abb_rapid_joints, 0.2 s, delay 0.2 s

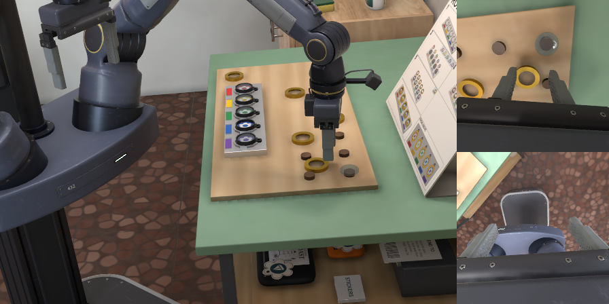R joints 79 -35 84 97 14 89 3, 336 -101 1133, 0 0 -100, 0 -100 0, 110. L joints -5 48 -17 73 -9 58 26, 576 268 864, -1 0 -100, 46 -89 0, 48. Torso joints 487. Camera 1263 -812 1583, -58 65 -49, 78 62 -9
T_ROB_R: MoveAbsJ [78.6,-34.6,84.2,96.8,14.3,88.7,3.4], vmax, fine, tool0;
T_ROB_R: g_MoveTo 110.0;
T_ROB_L: MoveAbsJ [-4.6,48.5,-16.8,73.2,-8.9,57.8,25.8], vmax, fine, tool0;
T_ROB_L: g_MoveTo 48.5;
Set_torso [487.0];

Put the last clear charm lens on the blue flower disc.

T_ROB_R: MoveAbsJ [78.5,-34.6,84.1,96.9,14.3,88.7,3.4], vmax, fine, tool0;
T_ROB_L: MoveAbsJ [-3.4,56.1,-18.1,60.3,-5.7,62.4,33.6], vmax, fine, tool0;
